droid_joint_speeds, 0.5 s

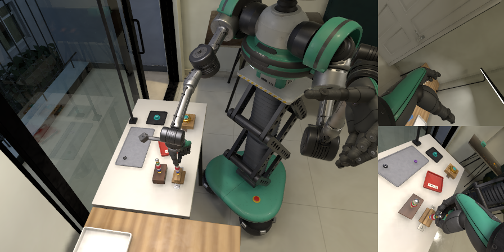R joints 75 -16 -78 20 66 -103 171, 528 3 114, 16 17 -97, -70 -68 -23, 4, tips 16 38 124, 24 57 125, 6 56 125, -10 43 56, -22 42 51. L joints 44 23 24 129 15 -94 105, 477 416 612, 95 -30 6, -30 -90 31, 96, tips 15 12 123, 21 -106 124, 4 -106 125, -13 -107 122, -28 -104 102. Torso joints 349. Camera 821 504 912, -41 -56 -72, -78 62 -4

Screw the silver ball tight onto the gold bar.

[0.01, -0.01, -0.01, -0.01, -0.01, 0.00, -0.05, 0.94, -0.004, -0.018, 0.005, 0.002, 0.011, 0.003, 0.000, 0.009, 0.003, 0.000, 0.000, 0.000, 0.000, 0.000, 0.000, 0.00, 0.00, 0.00, 0.00, 0.00, 0.00, 0.00, 0.00, 0.000, 0.000, 0.000, 0.000, 0.000, 0.000, 0.000, 0.000, 0.000, 0.000, 0.000, 0.000, 0.000, 0.000, 0.000, 0.000]
